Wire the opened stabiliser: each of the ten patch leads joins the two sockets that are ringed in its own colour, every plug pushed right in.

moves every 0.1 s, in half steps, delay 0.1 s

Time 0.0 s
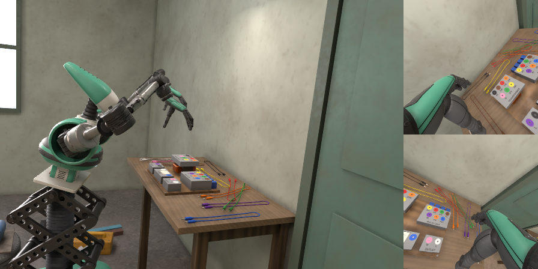C509 R476555622500600500600500509096t515488623i521606624m504606625r487607622l472604602e426542546 L465546729500600501400500491096t515512623i521394624m504394625r487393622l472396602e383551758

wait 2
R500502500 L500502500
Re498492496 Le493492503
hold
Re490480494 Le485480505
R498506499e491480492 L500506500e482480505
Re488472493 Le480472506
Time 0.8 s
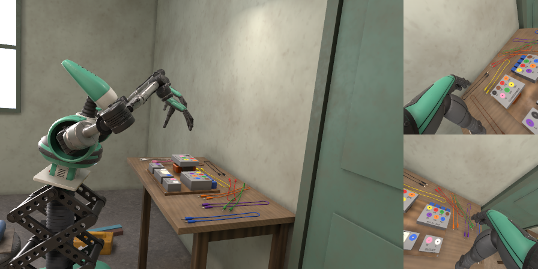C509 R476555622500600500600500509096t515488623i521606624m504606625r487607622l472604602e425540545 L465547729500600501400500491096t515512623i521394624m504394625r487393622l472396602e381549759

Re491476492 Le480474506
Re489474491 Le480472506
Re488470493 Le478470505
R500502500e488470493 Le481470504
Re490472494 Le481470504
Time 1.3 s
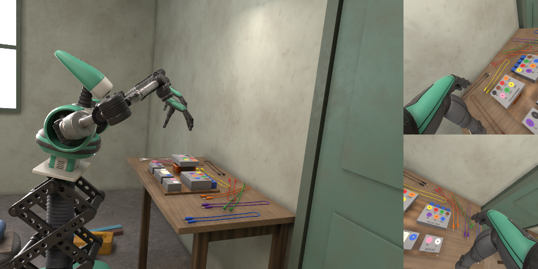C509 R476555623500600500600500509096t515488623i521606624m504606625r487607622l472604602e422533543 L465546729500600501400500491096t515512623i521394624m504394625r487393622l472396602e376542760

Re490470494 Le481468504
Re490470494 Le481468504
R498500499e490468494 Le482468503
Re492470495 Le483468504
Re492470497 L500500500e483466504
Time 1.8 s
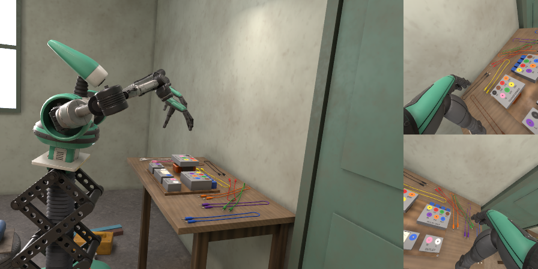C509 R476555623500600500600500509096t515488623i521606624m504606625r487607622l472604602e420525542 L465546729500600501400500492096t515512623i521394624m504394625r487393622l472396602e371533761

Re492468497 L500498500e485464502
Re492470497 Le485466502
Re494474498 Le489472502
R500498500e497480498 L500498500e492478502
Re497484498 L500498500e492482502
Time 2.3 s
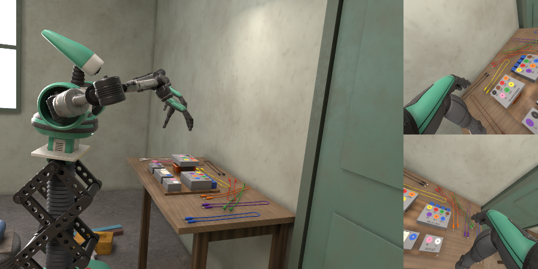C509 R476555623500600500600500509096t515488623i521606624m504606625r487607622l472604602e418517541 L465546729500600501400500492096t515512623i521394624m504394625r487393622l472396602e368525761

R498500499 Le492488502
R498498499
L500496500
hold
hold
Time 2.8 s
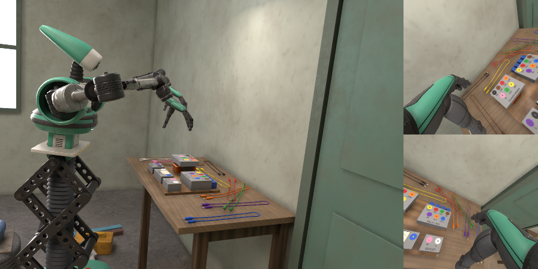C509 R475555622500600500600500509096t515488623i521606624m504606625r487607622l472604602e418515541 L465547729500600501400500492096t515512623i521394624m504394625r487393622l472396602e367522762

hold
hold
Li499500500m500504500
Li498500500m500524497r500516501l500505502
Li496500500m501550480r500543492l502529507
Li495500500m502554456r502562465l506558491
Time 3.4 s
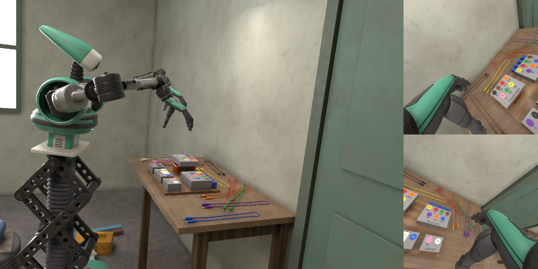C509 R476555622500600500600500509096t515488623i521606624m504606625r487607622l472604602e417515541 L465546729500600501400500492095t515512623i520394624m504410624r487403623l472400604e367522761

Lm502534457r503547448l507558463
Lm501512474l505532455
Ll501507470
Lm500501495l500500490
Lr500500495l500500495
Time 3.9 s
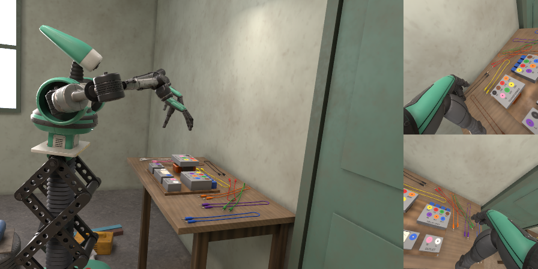C509 R475555622500600500600500509096t515488623i521606624m504606625r487607622l472604602e417515541 L465546729500600501400500492071t515512623i515396624m506456578r490460570l479461564e367522761

Ri499500500m500496500
Ri497500500m500476497r500484501l500495502 Lr500500498l500499497
Ri496500500m501449480r500456492l502471507 Lr500500499
Ri495500500m502445456r502438465l506442491
Rm502466457r503453448l507442463
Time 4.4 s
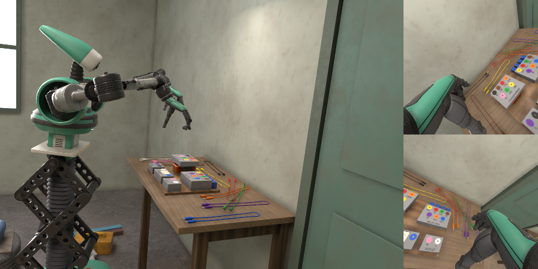C509 R475555622500600500600500509083t515488623i518605624m505566614r487574619l473585608e417515541 L465546729500600501400500492071t515512623i515396624m506456575r490460566l479461560e367522761

Rm501488474r502479458l505468455
Rm501498492l501493470
Rm500499495l500501487
Rm500500496r500500498
Rr500500498l500501497
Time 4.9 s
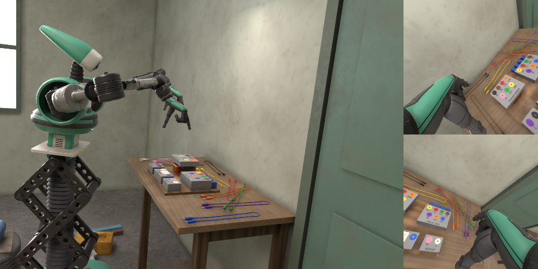C509 R475555622500600500600500509072t515488623i515605624m506543576r490539569l479539562e417515541 L465546729500600501400500492071t515512623i515396624m506456575r490460566l479461560e367522761

Rl500500499
Rr500500498
hold
Rr500501499
Rr500501499
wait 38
L491510504496496500500t500496501i500504501
L480524506489492498500t500491501i500509501
L461550513482484495500t500489501i500512500
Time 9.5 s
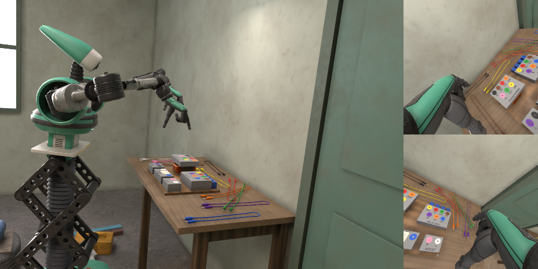C509 R476555622500600500600500509072t515488623i515605624m506544575r490540566l478539560e417515541 L464547729500600500400500491069t515511623i515398625m506456575r490460566l479461560e366523762

L443570519475478494500t500488500
L435580520470474495500t500489495
L438576520468476494500t500488488i500505490
R500500500 L454560513477482495500t500488484i500511483
L470538507485488498500t501491487i501511484
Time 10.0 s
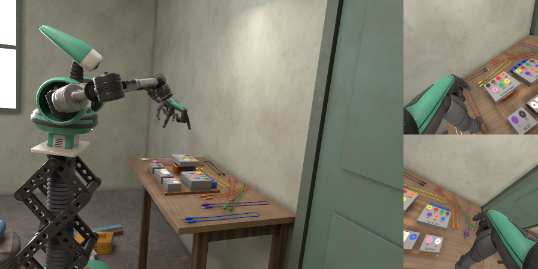C509 R475555623500600500600500509072t515488623i515605624m506544575r490540566l478539560e417515541 L451564732507597478404501472042t516492620i515412623m506456575r490460566l479461560e345536764

L487518501t501489493i501510491
Lt501490497i501510498
Lt501489499i501511500
Lt500496498i501505498m500500499l500500499
L499498502t499505500i500502500m500500499l501500500
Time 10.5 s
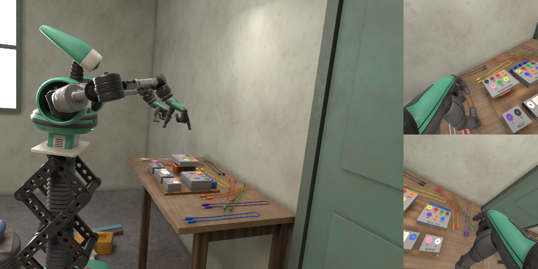C509 R476555622500600500600500509072t515488623i515605624m506544575r490540566l478539560e418515541 L447569732510596472406500467017t517475606i517431608m506456575r490460566l479461560e339539764

Lt500501500i500502500m500500501
Lm500500501
Lt501497500
Lt501496500
Lt501492497i502509496m500500498r500499499l500500499 B500500501
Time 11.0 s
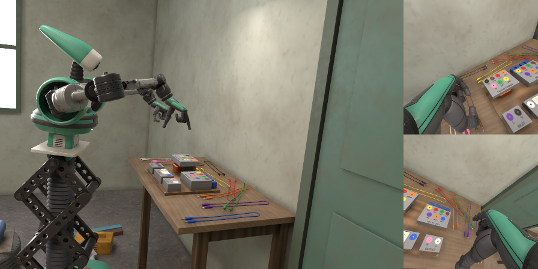C509 R476555622500600500600500509072t515488623i515605624m506544575r490540566l478539560e418515541 L447569733510596472406500467014t517474606i517435608m506457575r490460566l479461560e339539764

Lt500498500i500501500m500500499r500500501l499500500 B502499506
Lt500497499i500504499r499500500 B504497516
Lt500502502i499496502m500500501r500500501l500500501 B507496528
B509494539
Lt500502501 B512493549
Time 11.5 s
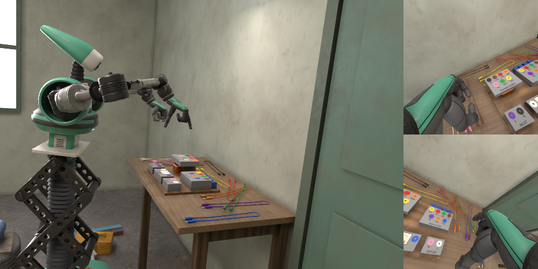C509 R477555627500600500599500513072t515488623i515605624m506544575r490540566l478539560e423515543 L444569736511596473407500463007t518469605i518438607m506457573r490460566l478461560e335539762

B514492558
B517491565
B518490572
B520489577
B520489581
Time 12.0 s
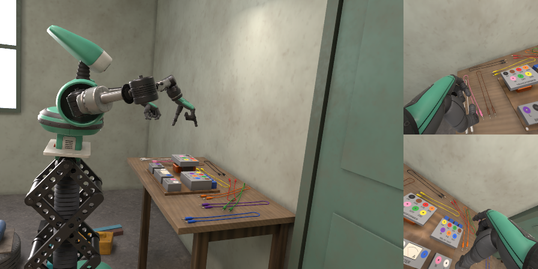C509 R484555652500600500594500534072t515488623i515605624m506544575r490540566l478539560e449515558 L429569751516596476417500444010t518471606i518436608m506457574r490460566l479461560e317539753

B521488583
B521489583
B521489581
B519489578
B518489574
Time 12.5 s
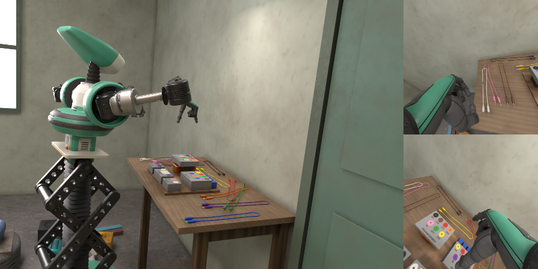C509 R485555687500600500580500560072t515488623i515605624m506544575r490540566l478539560e479515587 L403569766523596482437500422010t518471606i518436608m506457574r490460566l479461560e295539735

B517491568
B515492561
B513493552
B510493542
B508495531
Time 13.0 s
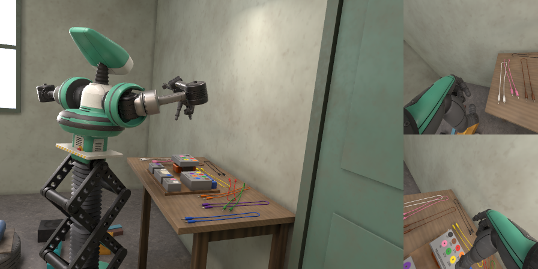C509 R478555714500600500564500577072t515488623i515605624m506544575r490540566l478539560e496515616 L380569772527596487457500410010t518471606i518436608m506457574r490460566l479461560e282539716

B505497521
hold
hold
hold
hold
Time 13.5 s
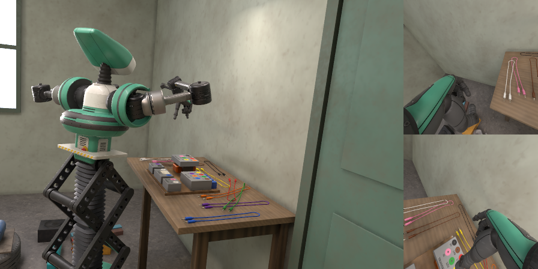C509 R475555722500600500559500581072t515488623i515605624m506544575r490540566l478539560e499515624 L374569772527596489463500407010t518471606i518436608m506457574r490460566l479461560e279539711

hold
hold
hold
hold
hold
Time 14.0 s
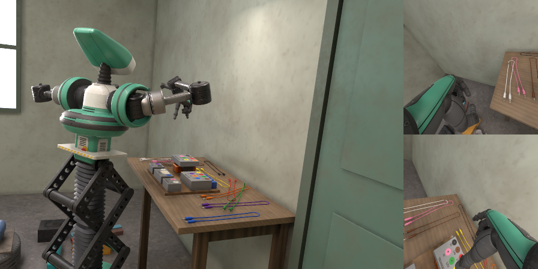C509 R475555721500600500559500581072t515488623i515605624m506544575r490540566l478539560e499515624 L374569772527596489463500407010t518471606i518436608m506457574r490460566l479461560e279539711

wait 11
R506508502500502500500t500504501i500490502
R517522503502506501500t500510501i500484501
R534544510503510502500t500511501i500486499
R548562514505514503500t500511500i500495500
R562580518507518504500t500505500i500499499
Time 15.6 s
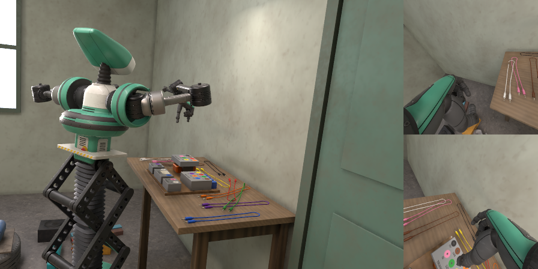C509 R480561723499600502563499578053t515498624i515589624m506544575r490540566l478539560e500517624 L373569772527596489463500407010t518471606i518436608m506457574r490460566l479461560e279539711

R572590522508522503500t500504499
R573598523507524500500t500504500i500496499l501500499
R573598523508524498500t500509501i500492500m500500498r500500498l501501498
R573598523509524496500t498501499i500501500m500500499r501500500l501500500
R573598523510524495500m500500501r500500501l500500501
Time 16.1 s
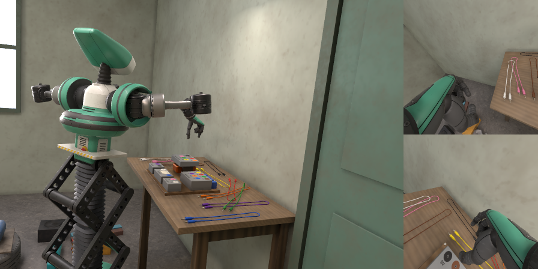C509 R498585729498600508577496564041t515508625i515584624m506544574r490540565l479539559e501527626 L374569772527596489463500407010t518471606i518436608m506457574r490460566l479461560e279539711

R573598523510522492500m500500501r500500501
R573598523511520490500
R569596522510518488500e485544538
R563596521509516486500
R550584518509512486500t501500500
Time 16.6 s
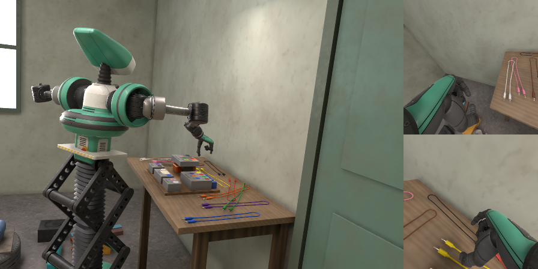C509 R517610736508598516586486548047t513505623i515589624m506544574r490540566l479539560e499539633 L374569772527596489463500407010t518471606i518436608m506457574r490460566l479461560e279539711

R536570514507506488500
R521548508
R510528504502502497500
R502512501
hold
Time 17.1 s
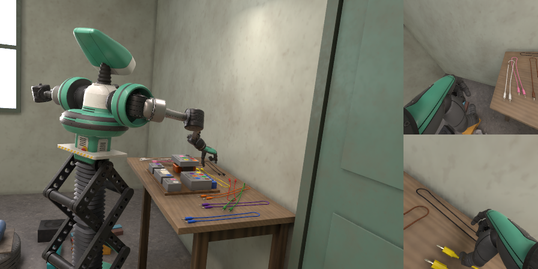C509 R524624738515597519587479544046t514505623i515589624m506544574r490540566l479539560e495548640 L374569772527596489463500407010t518471606i518436608m506457574r490460566l479461560e279539711

hold
R500498500
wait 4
R497502501
R494506501
R492510502
R492510502
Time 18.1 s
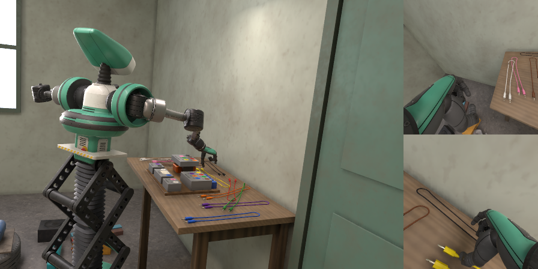C509 R524625739515597519587478543046t514505623i515589624m506544574r490540566l479539560e494549640 L374569772527596489463500407010t518471606i518436608m506457574r490460566l479461560e279539711

R492510502
R497510501
R500510500
R500510500
R500512500
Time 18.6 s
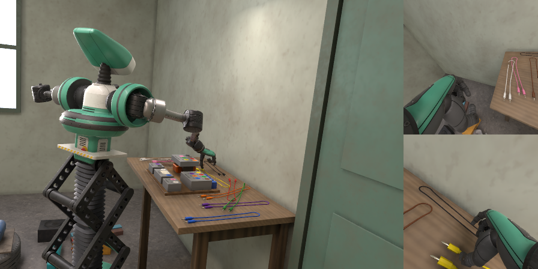C509 R523628739515597519587478543046t514505623i515589624m506544574r490540566l479539560e493550641 L374569772527596489463500407010t518471606i518436608m506457574r490460566l479461560e279539711

R500512500
R500512500
R498512499
R499512497
R500510500
